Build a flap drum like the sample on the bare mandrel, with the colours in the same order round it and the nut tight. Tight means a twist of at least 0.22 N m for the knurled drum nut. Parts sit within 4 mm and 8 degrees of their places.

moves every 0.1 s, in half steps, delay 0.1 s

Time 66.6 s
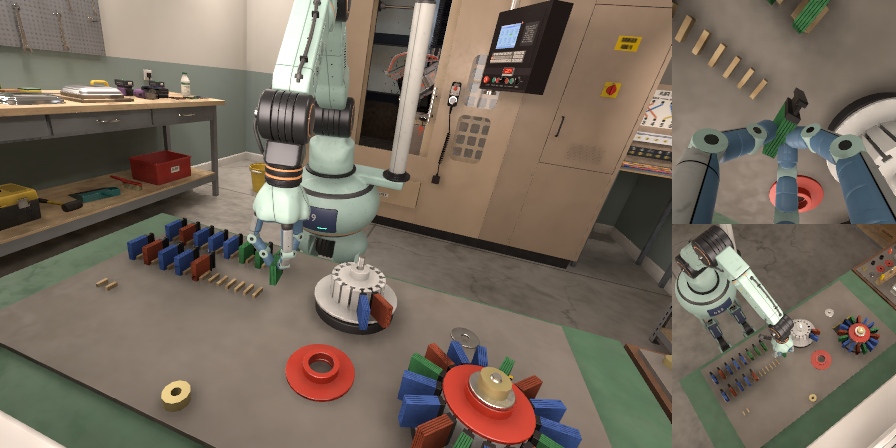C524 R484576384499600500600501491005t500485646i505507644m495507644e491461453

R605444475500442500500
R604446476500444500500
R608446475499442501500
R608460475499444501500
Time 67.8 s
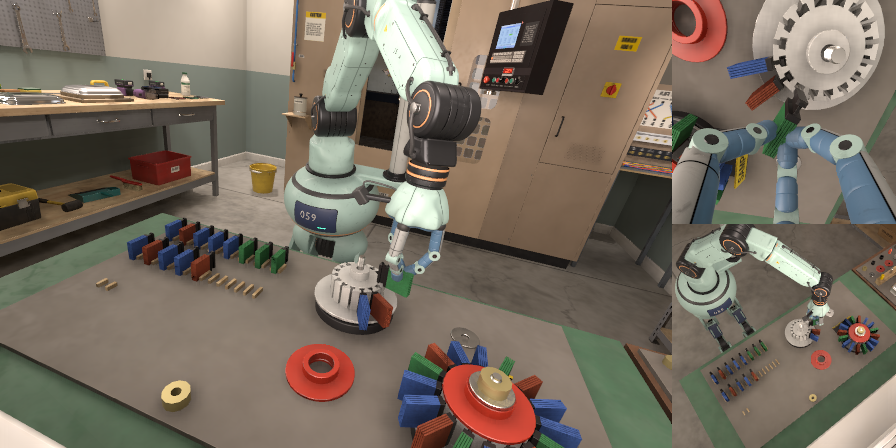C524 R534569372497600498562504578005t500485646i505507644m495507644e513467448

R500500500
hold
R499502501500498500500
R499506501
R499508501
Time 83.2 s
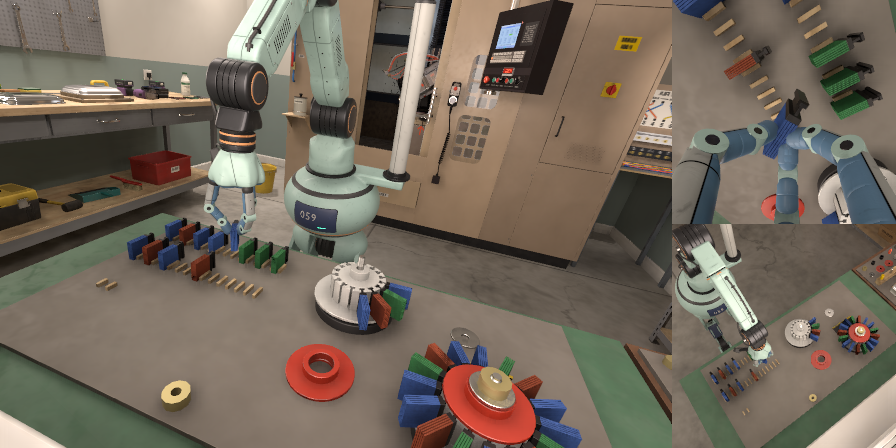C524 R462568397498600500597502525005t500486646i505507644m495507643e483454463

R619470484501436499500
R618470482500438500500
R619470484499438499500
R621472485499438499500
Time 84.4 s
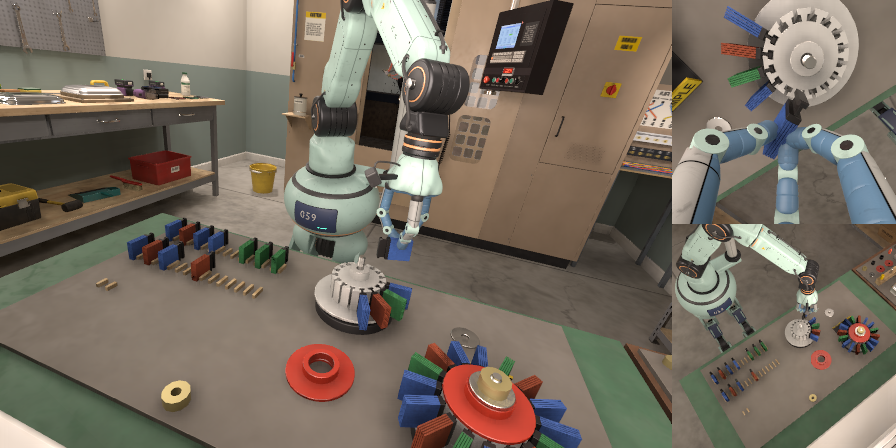C524 R536564387498600496493504600005t500486646i505507644m495507643e512456459

R500518500
hold
hold
hold
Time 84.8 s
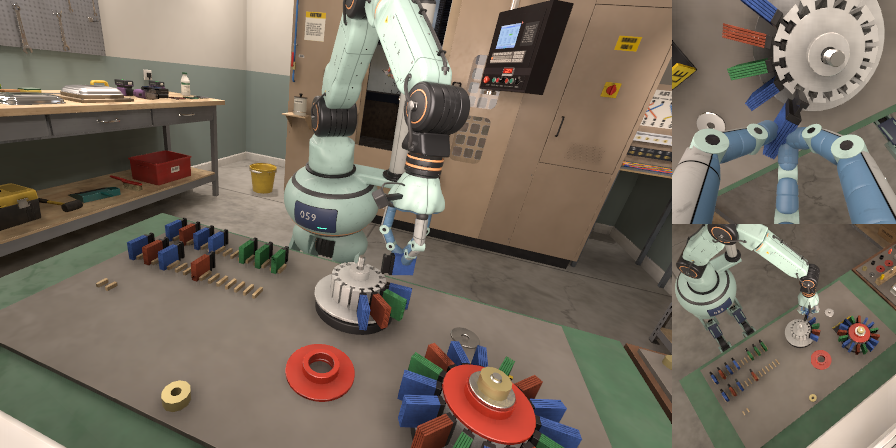C524 R537569386499600496487504599005t500486646i505507644m495507643e513458457

R500506500499500501500
R499514499
R500518500
R500518500
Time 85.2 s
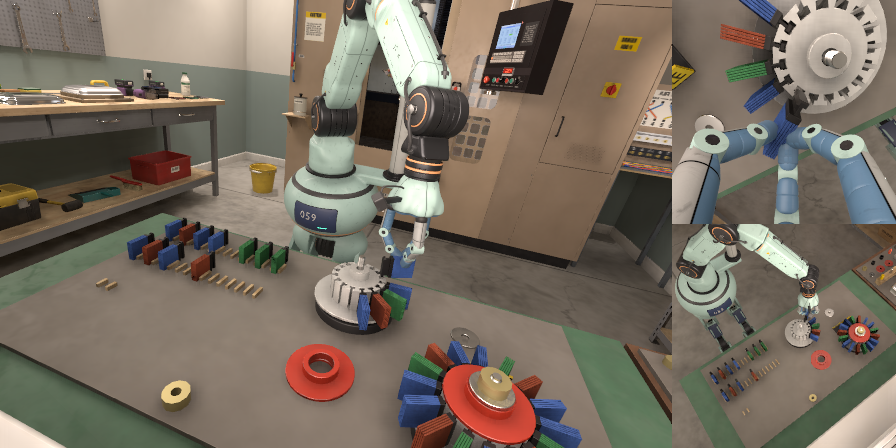C524 R537571386499600496487504599005t500486646i505507644m495507643e513459456

R500512500
hold
hold
hold
R500514500500500503500
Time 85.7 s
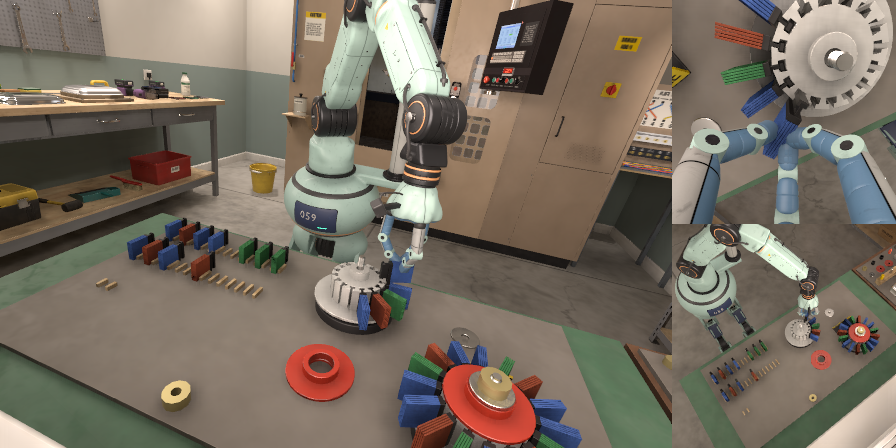C524 R537573386499600496487504599005t500486646i505507644m495507643e513460455

R500528500500502503500
R501532499
R500530500500502500500t500523486i478484480m521484482
R500524500t500508496i492494495m508494495
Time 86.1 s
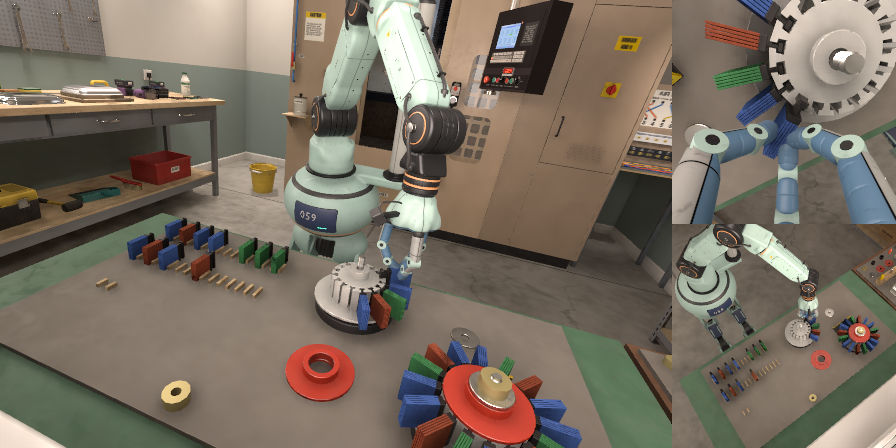C524 R537578386497600496488504599005t500486646i505508644m495507643e514462453

R500516500t500499500i501500500m499500500
R499506501t500497500i503502500m497502500
Rt500496500i503502500m496502500
hold
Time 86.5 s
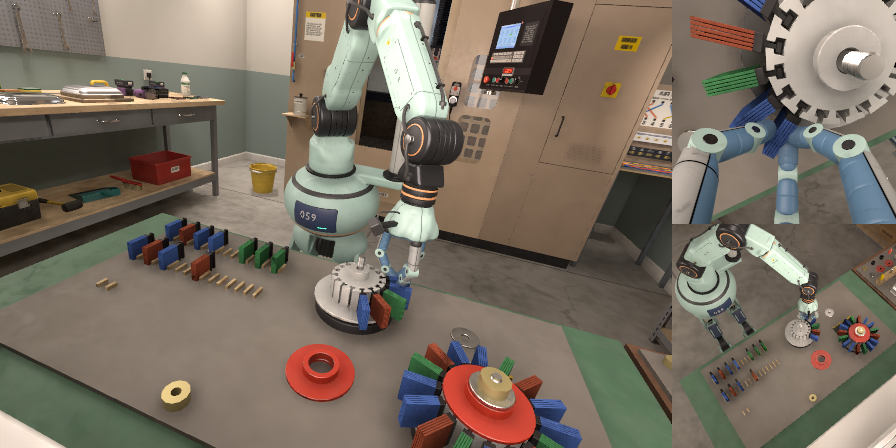C524 R537581386497600496489504599010t500483646i507509644m493509643e515463452

hold
hold
hold
R500474500
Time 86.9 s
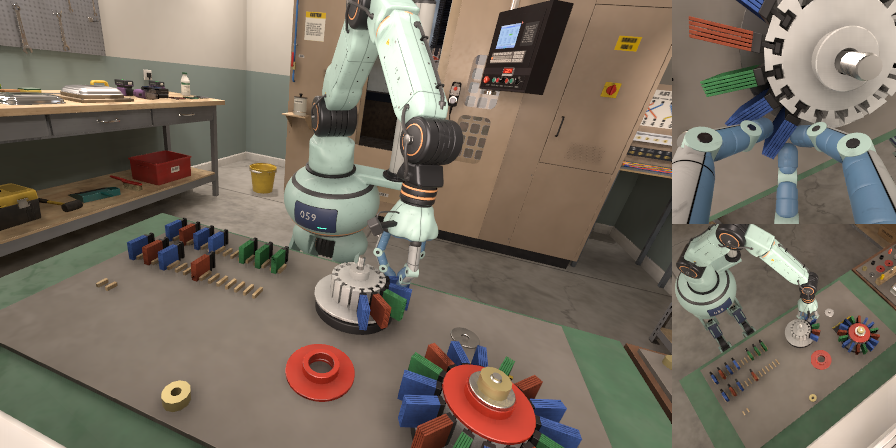C524 R537581386497600496489504599015t500480646i509510644m490510643e514463452

R496444501500504500500t500496500i509503501m493502502
R476422504501520499500i510502501m491502502
R450416506501536499500i510502502m491502503
R419428507502554496500m494501502
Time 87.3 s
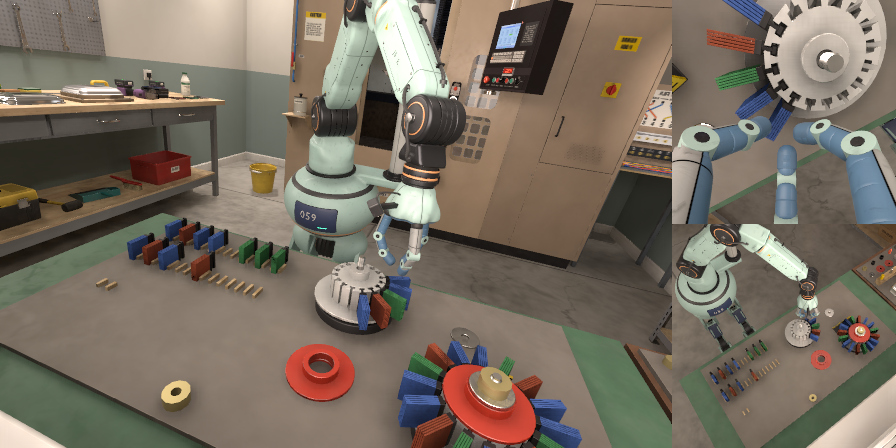C524 R535571387498600496495504600023t500478646i514511645m486511645e512459456

R398456511500566494500t500499500i503501501
R382484512500572494500
R379506515500572494500i502500500m499500500
R381520513499572496500i501500500
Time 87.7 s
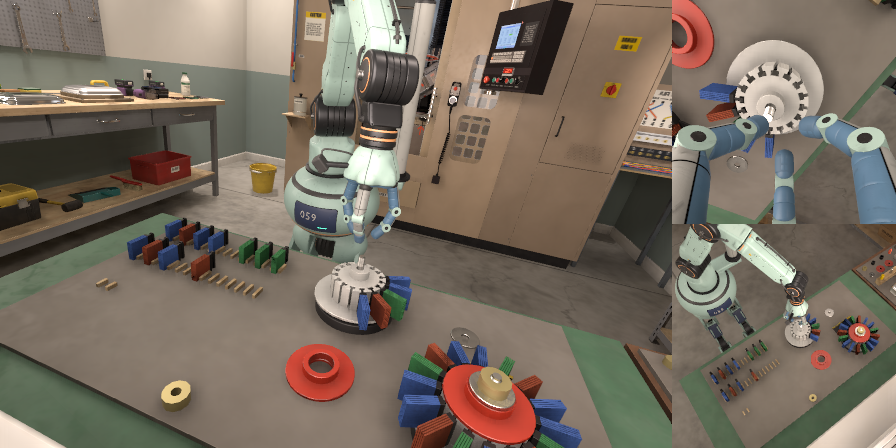C524 R514560389500600496540503592031t500476646i520512646m480512646e502451464

R381526513499572496500
R379530515499572496500
R379530515497572497500
R381528513496570498500
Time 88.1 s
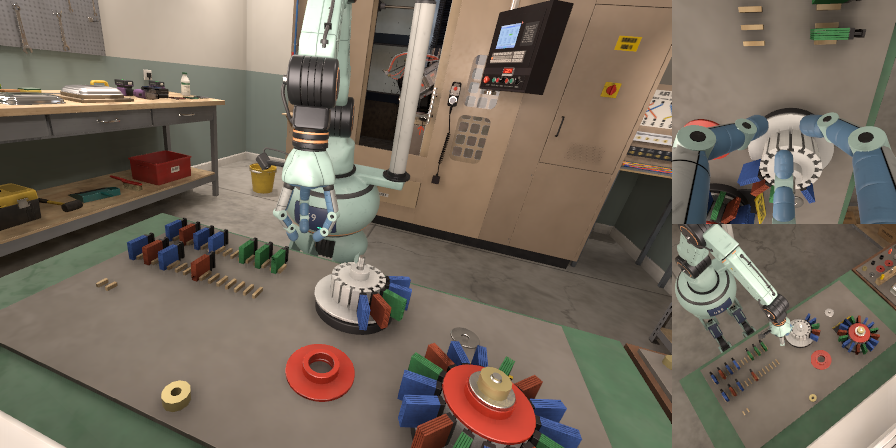C524 R485566393503600494585501552032t500476646i521512646m480512646e489451465

R379530515494572500500
R379530515494572500500
R382528515496570501500
R392528514496564501500
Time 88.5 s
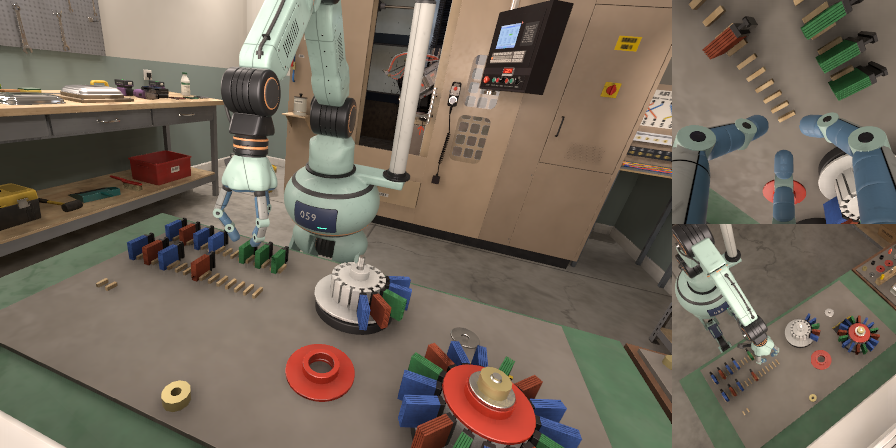C524 R462572395501599490600500507032t500476646i521512646m480512646e482453464

R408528510496556501500
R442528505499536501500
R477524502499514501500
R496514501
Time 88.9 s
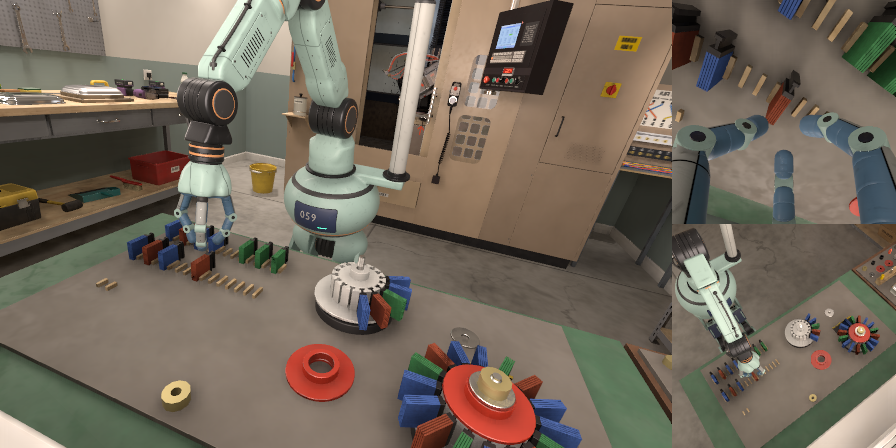C524 R442578398497599488595499468032t500476646i521512646m480512646e474457462

hold
hold
R501500499
hold
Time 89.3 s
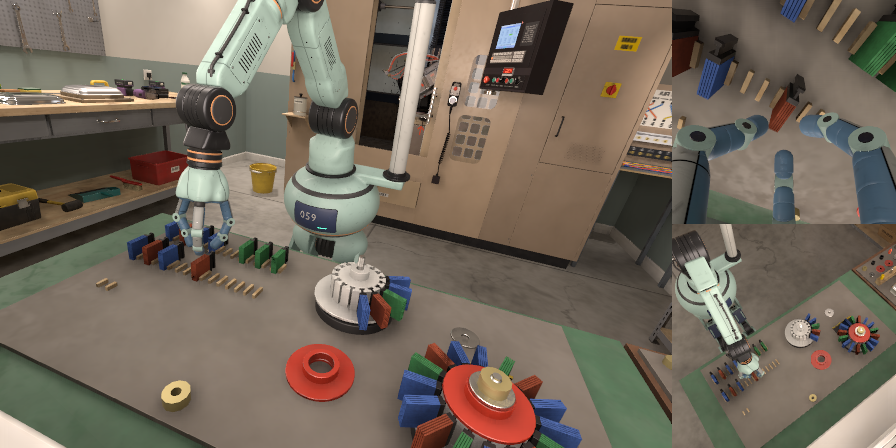C524 R442580398496599488594500466032t500476646i521512646m480512646e473458461

hold
R500518500
R499536499t500504500i496497500m504498500
R500542497
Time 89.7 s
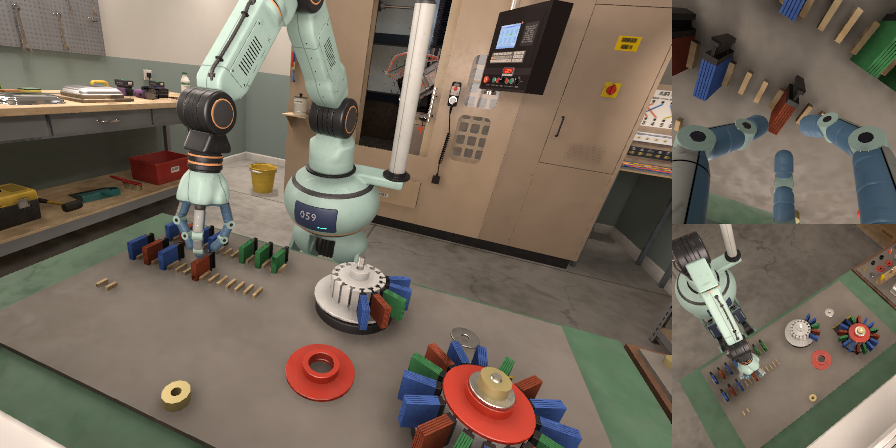C524 R442583398496599488594500467032t500476646i521512646m480512646e473459461

R500534497t500504500m504498500
R500518500t500504500i496498500m504498500
Rt500504500i496498500m504498500
Rt500504500i496498500m504498500
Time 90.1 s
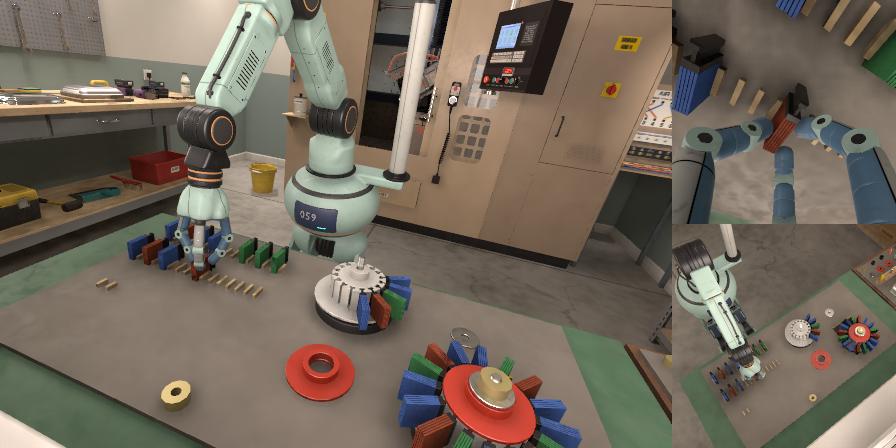C524 R442588397496599488594500467021t500481646i516509647m484509647e471462457

Rt500504500i496497500m504497500
Rt500499500i496497500m502498500
Ri495497500m500499500
R500498500i495496499
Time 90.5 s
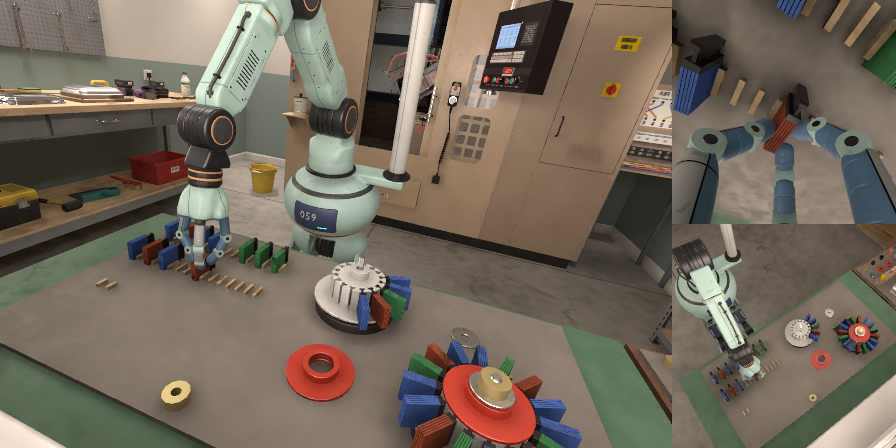C524 R442588397496599488594500467016t500482647i513508647m487508647e471462457

R500484500i494496499
R506468500500506500500t500506498i493495496m507496497
R533462500501538501500t500519491i480488486m522488486
R564464498501572501500t500529483i470482473m532481473
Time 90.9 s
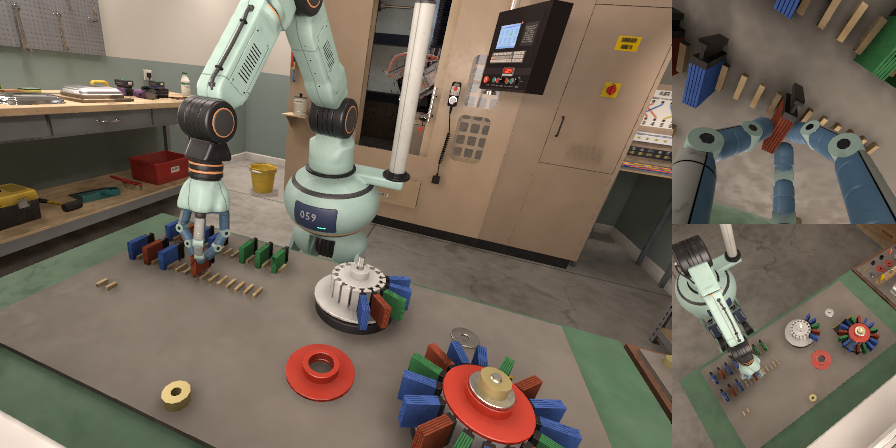C524 R443584397495599488592500461011t500481647i508506646m489506646e473460459

R581466495501590501500t500531479i470480469m529481472
R585468494503596500500i471479471m529481472
R589468496503604500500t500529481i470479469
R591470494501606501500t500528482
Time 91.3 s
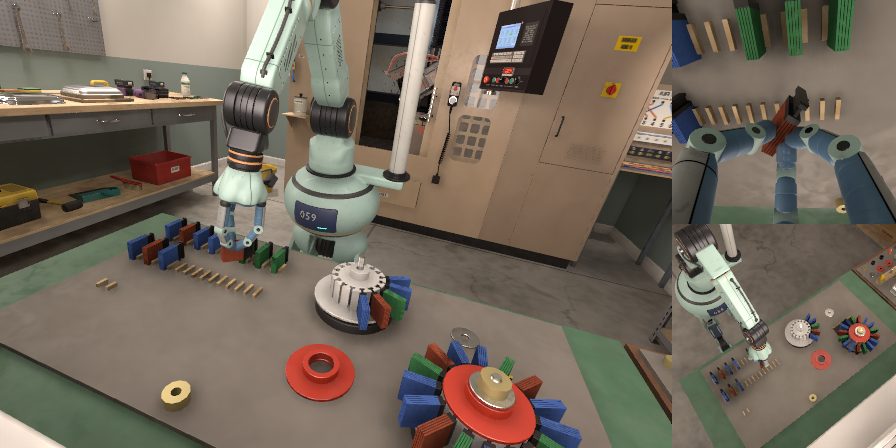C524 R463576397488599496540501408005t500484645i505506645m494506644e485455461

R592468493500608500500
R591468494501606499500
R589468496501606499500
R589470496501608499500
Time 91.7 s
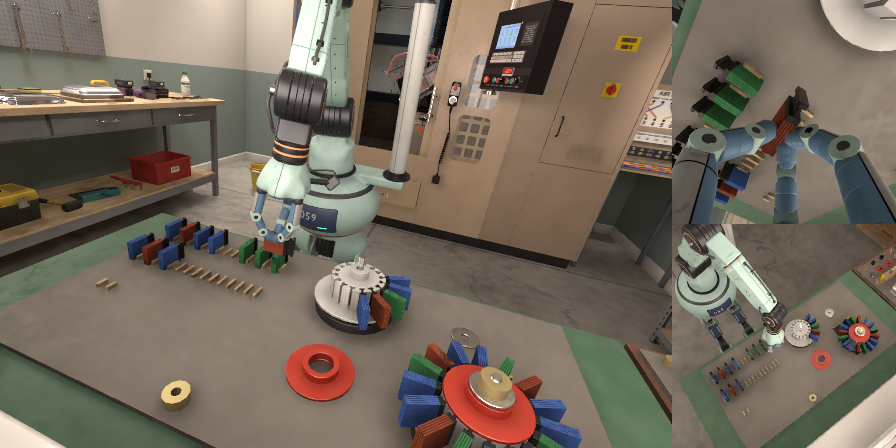C524 R483569396488599506462501407005t500484645i504506645m494506644e493454461

R589470496500608497500
R589470496500606497500
R589468496500604497500
R589470496500606497500
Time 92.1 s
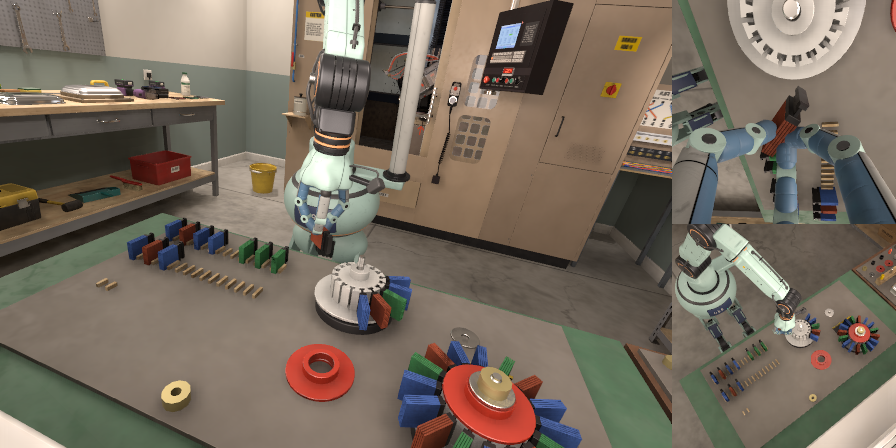C524 R500563395496599511412502453005t500484645i504506645m494506644e497454461

R591474494500606497500
R591480497501606499500
R591496497499608499500
R584518498499604499500
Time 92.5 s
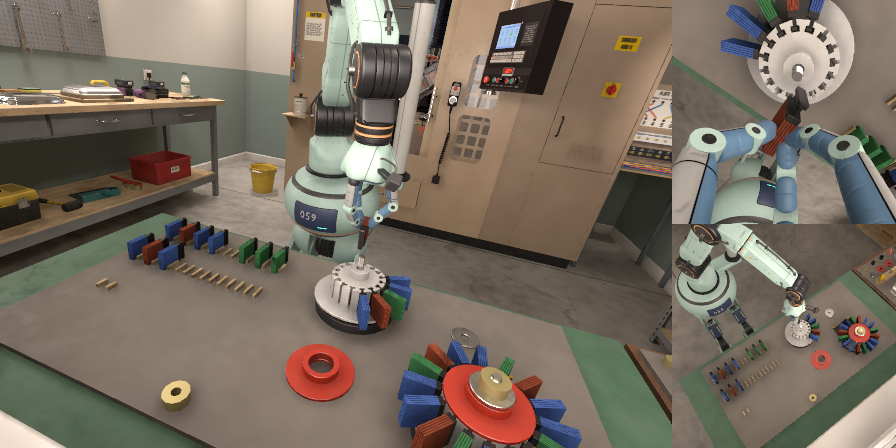C524 R520558394506599510404503530005t500484645i504506645m494506644e502453462

R571538499499600499500
R552552497499586499500
R530544499500556500500
R514530500500528500500
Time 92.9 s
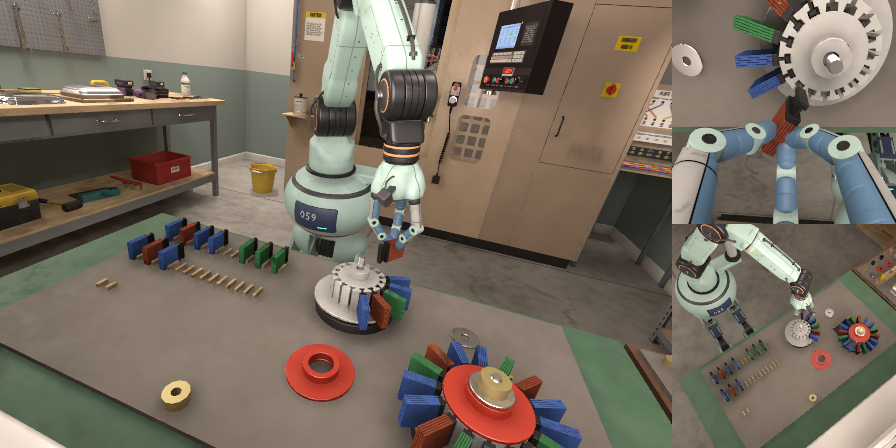C524 R534567393511599503447503585005t500484645i504506645m494506644e507455460

R503514500
hold
hold
R500500500
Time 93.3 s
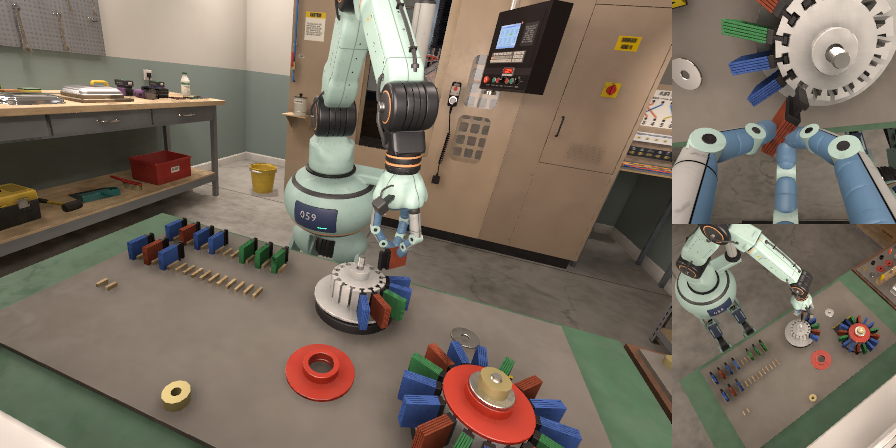C524 R535569393512599502450504587005t500484645i504506645m494506644e508455459

hold
R500504500498498504500
R499506501498494507500
R499506501
R500506500500498503500
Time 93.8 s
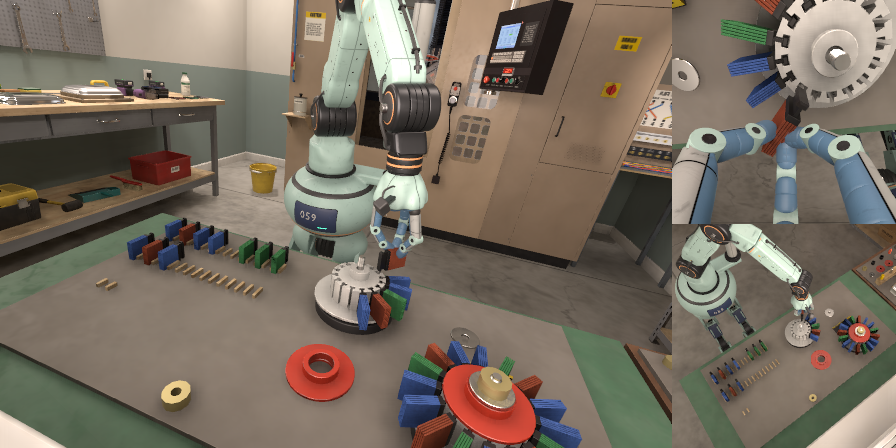C524 R535570393509600502449503586005t500484645i504506645m494506644e508456459

R500512500
R500516500
R500510500
R500504500
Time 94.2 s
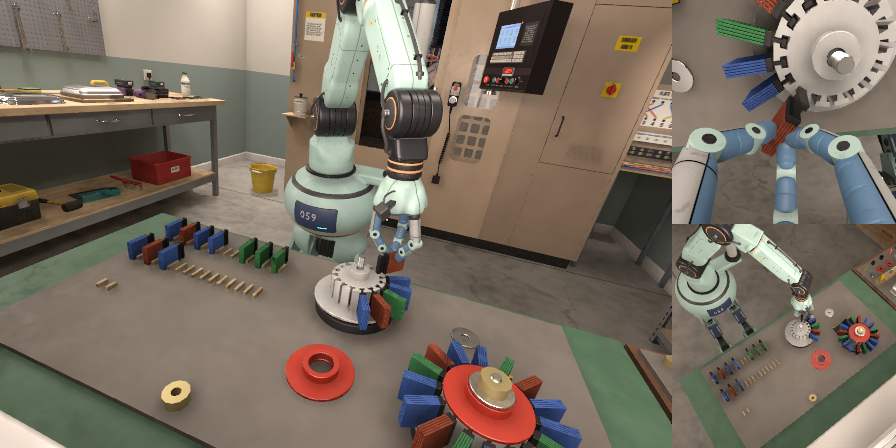C524 R535572394508600502448502585005t500484645i504506645m494506644e509457458

hold
hold
R500514500
R500528500499502501500
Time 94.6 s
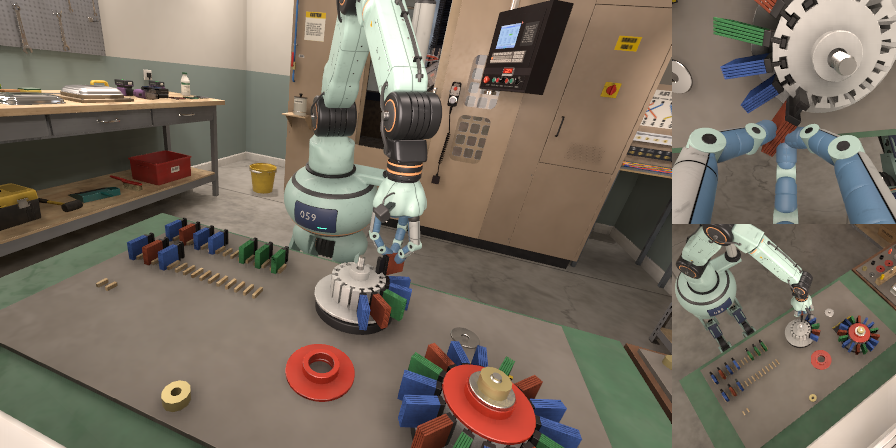C524 R535573394508600502448502585005t500484645i504506645m494506644e509457458

R500532500499504501500
R500530500t500522488i476483479m523485481
R500524500t500508496i491494494m509494494
R499514499t500499500i501500500m499500500
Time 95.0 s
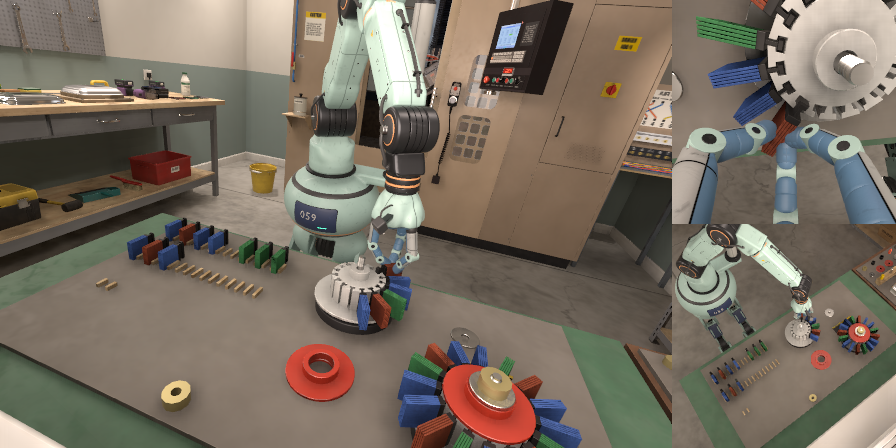C524 R535580394507600501450502586005t500484645i505506645m494506644e510460454

R500506500t500497500i503501500m497501500
R499502501t500496500i503502500m497502500
hold
Ri502501500
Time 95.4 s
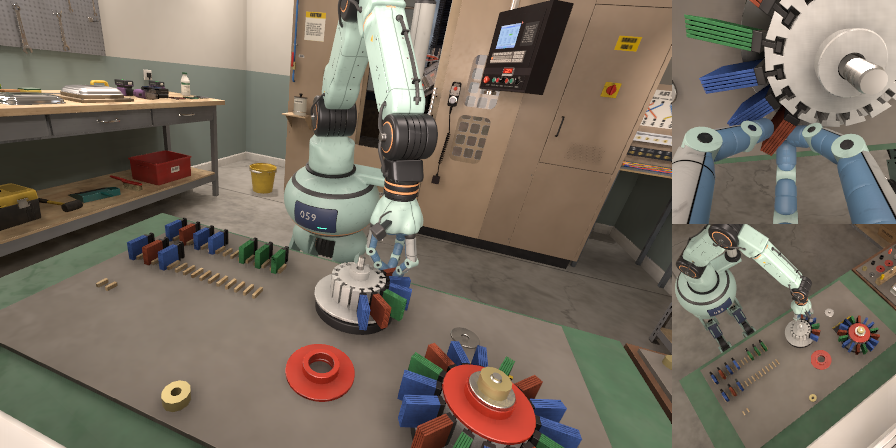C524 R535581394507600501450503586011t500480646i507508645m492507644e510460454

Ri505502500m496502500
Rt500503499
R500496500t500503500
R499476501500498500500i504501501
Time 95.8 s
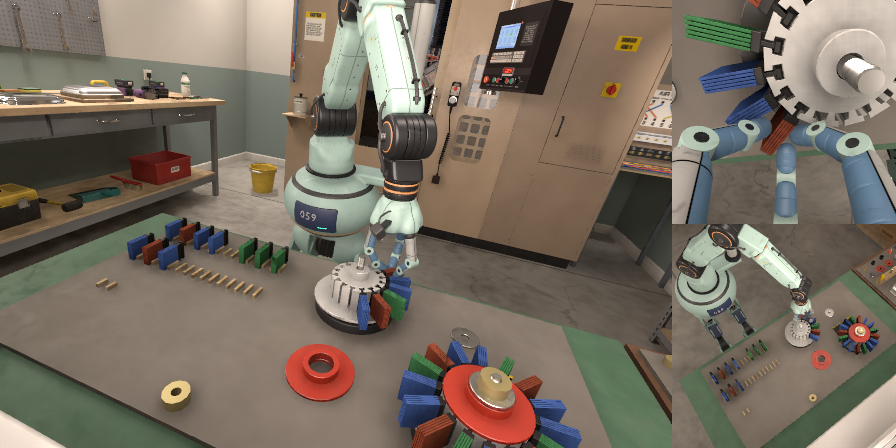C524 R534581394507600501450503586017t500480645i510510645m488509644e510460454

R494454503500488500500t500497501i508503501m495502501
R480446505500458500500t500495501m494502502
R464452509501426501500i506502501m494502502
R454468513500410503500i504500501m495501502
